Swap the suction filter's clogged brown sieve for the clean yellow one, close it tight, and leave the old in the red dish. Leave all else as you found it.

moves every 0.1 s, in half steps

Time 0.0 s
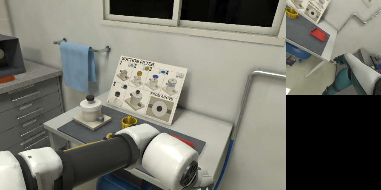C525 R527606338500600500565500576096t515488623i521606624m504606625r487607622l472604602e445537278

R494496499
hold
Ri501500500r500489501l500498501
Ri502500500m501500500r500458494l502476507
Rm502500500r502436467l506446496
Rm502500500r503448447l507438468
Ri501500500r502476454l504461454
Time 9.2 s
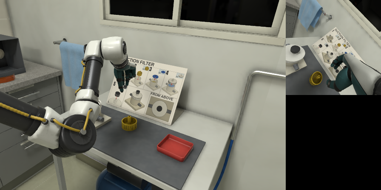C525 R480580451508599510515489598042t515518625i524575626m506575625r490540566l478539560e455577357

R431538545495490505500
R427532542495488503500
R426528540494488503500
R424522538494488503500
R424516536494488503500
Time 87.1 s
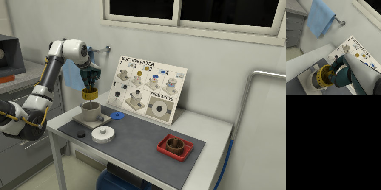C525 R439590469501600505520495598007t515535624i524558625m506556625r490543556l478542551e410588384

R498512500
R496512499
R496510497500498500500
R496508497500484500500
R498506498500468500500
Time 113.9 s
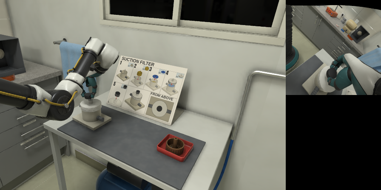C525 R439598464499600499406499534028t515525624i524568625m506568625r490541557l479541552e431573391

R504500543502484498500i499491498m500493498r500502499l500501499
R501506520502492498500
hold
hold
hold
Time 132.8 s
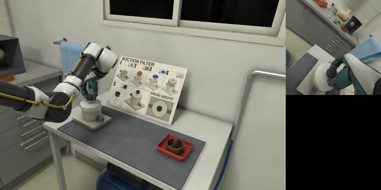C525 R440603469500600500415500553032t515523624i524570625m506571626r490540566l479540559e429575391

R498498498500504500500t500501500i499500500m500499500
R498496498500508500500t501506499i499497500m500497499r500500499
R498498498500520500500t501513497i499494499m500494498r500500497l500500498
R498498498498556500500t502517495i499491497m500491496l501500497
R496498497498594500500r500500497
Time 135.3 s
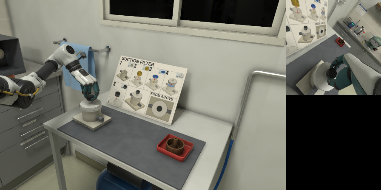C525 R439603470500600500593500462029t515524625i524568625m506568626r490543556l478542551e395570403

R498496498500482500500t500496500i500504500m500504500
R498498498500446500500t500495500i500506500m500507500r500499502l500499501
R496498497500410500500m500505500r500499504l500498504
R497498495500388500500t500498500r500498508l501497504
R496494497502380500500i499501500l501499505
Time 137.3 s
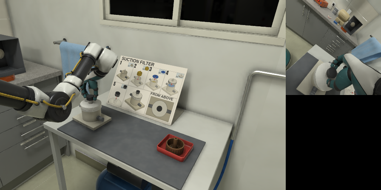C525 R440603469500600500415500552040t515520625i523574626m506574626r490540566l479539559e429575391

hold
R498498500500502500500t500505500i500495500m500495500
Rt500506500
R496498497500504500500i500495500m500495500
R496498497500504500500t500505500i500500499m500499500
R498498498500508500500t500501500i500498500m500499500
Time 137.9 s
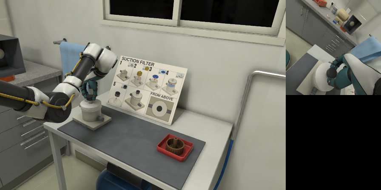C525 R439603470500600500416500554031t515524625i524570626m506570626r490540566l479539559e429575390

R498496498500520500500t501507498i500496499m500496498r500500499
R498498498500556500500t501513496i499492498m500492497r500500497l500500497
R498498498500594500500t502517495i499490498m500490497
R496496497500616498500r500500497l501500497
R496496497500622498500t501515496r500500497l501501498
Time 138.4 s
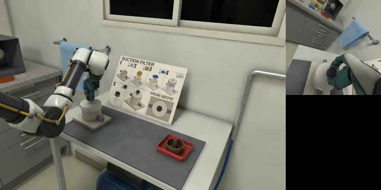C525 R439604469500600500457500590028t516527624i524569625m506570625r490540563l479539556e423585382

R496496497500620500500l501501498
R496496497500622500500r500500497l500500498
R496496497500622498500r500500497l500500498
R496496499498622498500
R498496500498622498500r500501497l500501498
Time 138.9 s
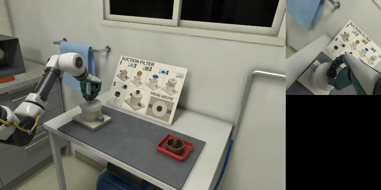C525 R439604469499600501555500583028t516526624i524569625m506569625r490540559l479540553e400590382

R498496500498622500500
R498496500498622500500
R498496500498622500500t501516496r500501499l500501499
R498496500498620498500
R498496500498614498500
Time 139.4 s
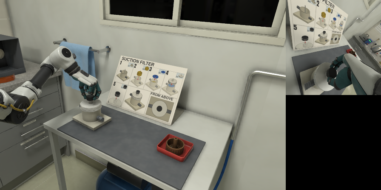C525 R439604470500600500600500495028t515526624i524568625m506569625r490542557l478542551e393578397

R498494498498576498500m500493497r500501499
R499494496500534500500
hold
hold
Rt501514496i499494498m500494498
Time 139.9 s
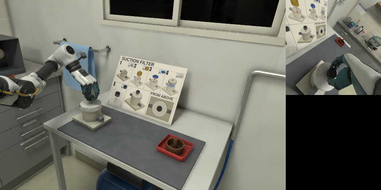C525 R439604470500600500592500461028t515526624i524568625m507569625r490542556l478542551e395570403

R498496498500496500500t500505499i499498499m500498499
R498496498500492500500t500499500i500501500m500501500
R498494498500482500500t500497500i500503500m500503500
R498496498500448500500t500496500i500505500m500505500
R496496499500410502500t499495500i500505500m500505500r500498503l500500502
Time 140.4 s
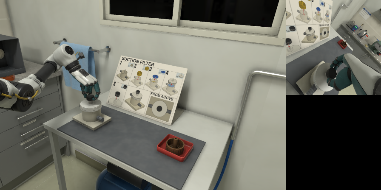C525 R439603470500600500597500476034t516522624i524571625m507571625r490542556l478542551e394574400

R496498497500386500500r500498506l500499503
R497496495502380500500t499498500r500498506l501497504
R499498496500378498500r500500503l501498505
R500496498500378498500t500501500r500500502l500500503
R500496500502378500500r500500502l500500503
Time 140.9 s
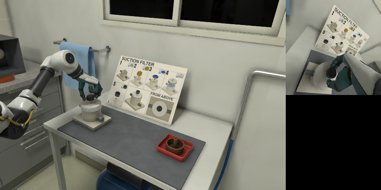C525 R439604469500600499572501569041t515519624i524574625m507575625r490540562l479539557e396589385

R498496498502378500500
R498496498500376500500r500500502
R496496497500378500500r500500502l500500501
R498496500500376502500l500500501
R498496500500376502500
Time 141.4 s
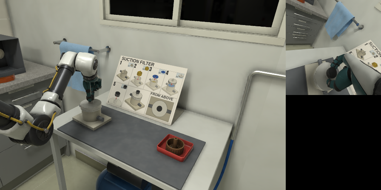C525 R439604469501600500476501597040t515519624i524574625m507575625r490540565l478539559e419588381

R500496498499376504500
R498496498499384504500
R498494498499420504500
R496492497500462502500
hold
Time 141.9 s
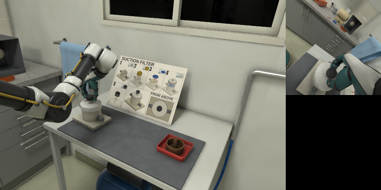C525 R440604470500600500415500552040t515519624i524574625m507575625r490540566l478539559e429575391

hold
hold
hold
R498498500500502500500t500505500i500496500m500496500
R498498500500504500500i500495500m500495500
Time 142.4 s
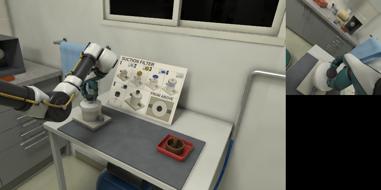C525 R440603469500600500415500553036t515522624i524573625m507573625r490540566l478539559e429574391

Rt500505500
R498496498500504500500t500504500i500495500m500495500
R498498498500508500500t500504500i499500500m500501500
R498498498500520500500t500503499i499499499m500498499
R499498496500556498500t501509498i499496499m499496498r500500498l501500499
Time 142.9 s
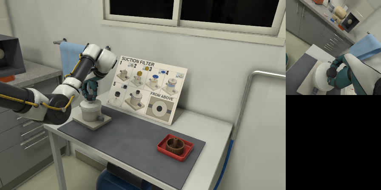C525 R440604470500600500421500562030t515526624i524571625m507571625r490540566l478539559e429576389

R496498497500594498500t502515496i499492498m499492497r500500497l501500497
R494496497500616500500t502515496i499490498m499492498
R494496497500622500500t502515496m500492498r500500497
R494496499500622500500r500500497l500500498
R496496499500622498500l500500498
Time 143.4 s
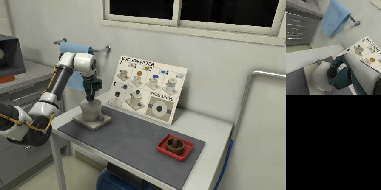C525 R439604469499600500507501600027t514527624i524569625m506568625r491540561l479539556e415590380

R496496499500622498500r500500497l500501498
R496496499500622498500m500494498l501501498
R496496499498620498500r500501497l500501498
R496496501498622498500
R498496502498624498500
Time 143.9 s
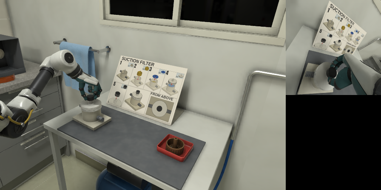C525 R439604469499600501589501545027t514527624i524569625m506568624r491541558l479541553e394587387

R498496502498622498500r499501499l500501498
R498496502498620498500
R500494500498614498500
R500494498498578500500t504516496r500501499
R500494498498536500500
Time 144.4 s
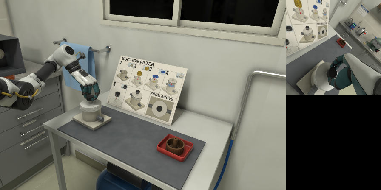C525 R439604470500600501593500463027t513526624i524568625m506568624r490542556l478541551e395571402

hold
hold
hold
R500494498498498500500t502509498i499496499m500497499
R500494500498496500500t500501500i500499500m500499500
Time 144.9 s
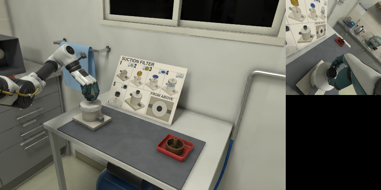C525 R439604470500600500592500461027t514526624i524569625m506568624r490542556l478541551e395570403

R500494498500492500500t500498500i500502500m500502500
R498494498500482500500t500496500i500504500m500504500
R498496498500446500500t500497500i500505500m500505500
R496498499500410500500i500503500m500503500
R497498495500386500500
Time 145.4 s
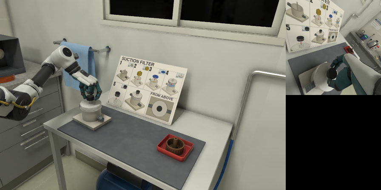C525 R439604470499600500600501504036t514521624i524573625m506573625r490542556l478541551e393578397

R497496495500380500500t501498500m500501500r500500503l500500503
R499496496500378498500i500501500r500499504l500499503
R498496498500378498500r500498507l501498506
R500496498500378500500l500499504
R500496500500378500500m500501501r500500504l500500503
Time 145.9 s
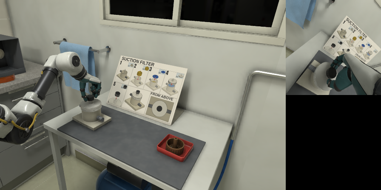C525 R439604469500600499557501582039t515520624i524574625m506574625r490540563l479540556e400590383

R498496500502376500500r500500502l500500502
R496496497502376502500r500500502
R498496498500378502500r500500502
R498496498500376502500l500500501
R498496500500376502500
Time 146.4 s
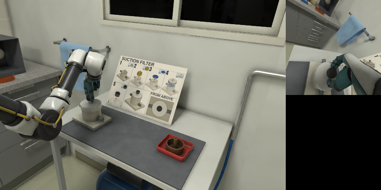C525 R439604469501600500457501590040t515520624i524574625m506575626r490540566l478540558e423585382

R498494500500382502500
R498492498499420504500l501499501
R499492496499462504500
hold
hold
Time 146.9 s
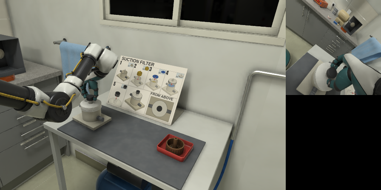C525 R440604469500600500415500552040t515520624i524574625m506575626r490541566l479539560e429575391

hold
hold
R498498500500502498500t500505500i500496501m500495500
Rm500494500
R496498499500504500500t500505500i500495500m500494500
R496498497500504500500t500504500i500493500m500494500
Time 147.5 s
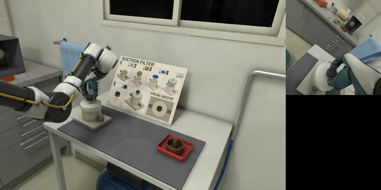C525 R440604470500600500415500553031t515524624i524570626m506570626r490541566l479539560e429575390

R498496498500508500500t500499500i500493500m500500499
R498496498500520500500t501503499i500498499m500498499
R498498498498556500500t501510498i499496498m500495498r500500498l500500498
R499498496498594500500t502517496i499494497m500492497r500500497l500500497
R496498497500616498500t501512497i499494498m500493498l501500497
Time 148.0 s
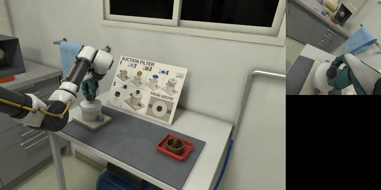C525 R440604469500600499439501579028t515525624i524569625m506569625r490540564l479539558e426582384

R496496497502622498500t502513497i499493499m500492498r500500497l501500497
R496496499500622498500t502514496i498492498r500500497
R496496499500622500500t502516496i498491498m499490497l500500498
R496496499500622500500r500500497l500500498
R498496498500622498500m500491497l500500498
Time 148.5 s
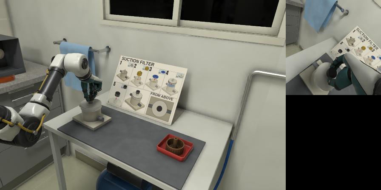C525 R439604469499600500538500593028t515525624i524568625m506568625r490540560l479539554e405591381

R498496500498622498500m500492497r500500497l500501498
R498496500498622498500
R498496500498622498500t500515496i499493498m500493497r499501498l500501499
R498496500498622498500t501517495i499492498m500492497l500501499
R498496500498620498500
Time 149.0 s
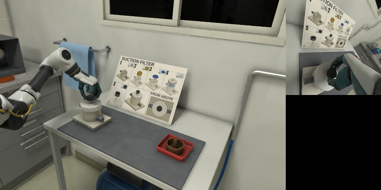C525 R439604470499600500599501515028t515525624i524568625m506568625r490541557l479540552e393581393

R498496500500612498500r500501499l500501499
R498494498500576498500t502517496l500501499
R499494496500536500500
Rr500502499
Rt502512497i499496499m500495498
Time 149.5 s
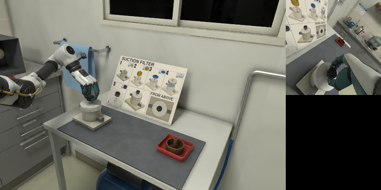C525 R439604470500600500592500461028t514525624i524567625m506568625r490542556l478542551e395570403

Rt502513497i499495499m500494498
Rt501507498i499497499m500497499
R498496498500498500500t500501500i500499500m500499500r500499500
R498496498500496500500t499498500i500502500m500502500
R498496498500490500500t500497500i500504500m500504500
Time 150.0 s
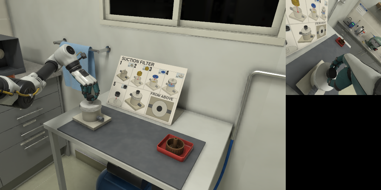C525 R439604470500600500593500462030t515523624i524568625m506568625r490542556l478542551e395570403

R498496498500470500500t500496500i500505500m500505500
R496498499500432500500
R496498497500398500500r500500501l500500501
R497496495502382500500i500501500m500501500r500498503l500499501
R499496496502378500500m500501500r500498506l501498505
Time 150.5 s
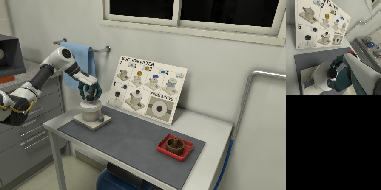C525 R439604470499600500598501522039t514519624i524573625m506573625r490542557l478541552e393582392

R498496498502376498500r500499504l500499504
R500496498500378498500i499501500r500500503l500499503
R498496500500376498500r500500502l501498503
R498496500500376500500l501499503
R498496498502376502500r500500502
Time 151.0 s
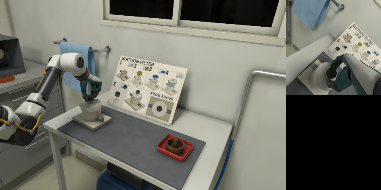C525 R439604469501600499530500596040t515519624i523574625m506574625r490540563l479538557e406591381

R498496498500378502500r500500502
R498496498500376502500r500500502l500500502
R498496500500378502500r500500502
R500496500500378502500l500500501
R498494498499394504500
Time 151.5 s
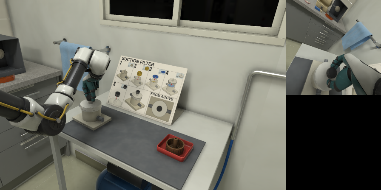C525 R440604470502600500433501574040t515519624i523574625m506574625r490540565l479539560e426581386

R498492498499436504500
R497494495500476502500
R497496495
hold
hold
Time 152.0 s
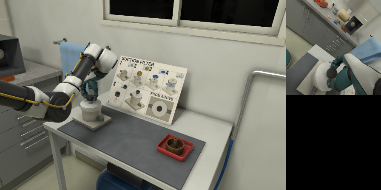C525 R439604469500600500415500552040t515519624i523574625m506574625r490540566l479539560e429575391

hold
R498498500500502500500t500505500i500495500m500495500
hold
R498496498500504500500m500495500
R498496498500504500500t500504500m500495500
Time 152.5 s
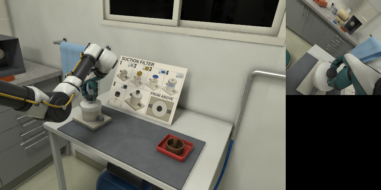C525 R439604470500600500415500553032t515523624i523571625m506570626r490540566l479539560e429575391

R498496498500508500500t500504500i500501500m500499500
R498496498500520500500m500500499
R498498498500556498500t501503499i500497499m500497498
R496498497500594498500t501509498i499493499m500492498r500500498l500501498
R496498497500616500500t502515496i499489498m499489497r500500497l501500497
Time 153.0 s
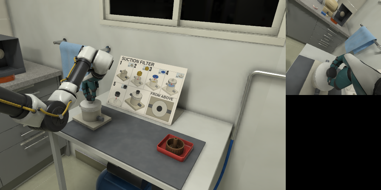C525 R440604470500600499439501579029t515525624i524570625m507570625r490540565l479539559e426582384

R496496497500622500500l501501497
R496496497500622500500t501516496m499490497r500500497l501501497
R496496497500622498500r500500497
R496496497500620498500l500500498
R496496497498622498500r500500497l500500498
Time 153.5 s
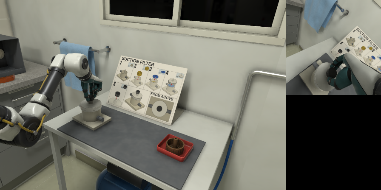C525 R439604469499600500537500593028t515526624i524569625m506568625r490540561l479540555e405591381

R496496497498622498500
R496496499498622498500r500501497l500501498
R498496500498622498500
R498496500498622498500
R498496500498620500500m500491497r499501499l500501498
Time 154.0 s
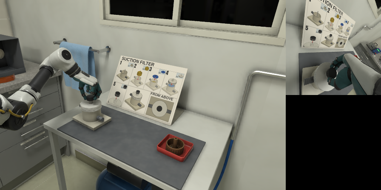C525 R439604470499600500599500514028t515525624i524568625m506568625r491541557l479541552e393581393

R498496500500612500500
R498494498500576498500
R498494498500534498500r500501499
R498494498500508500500
hold
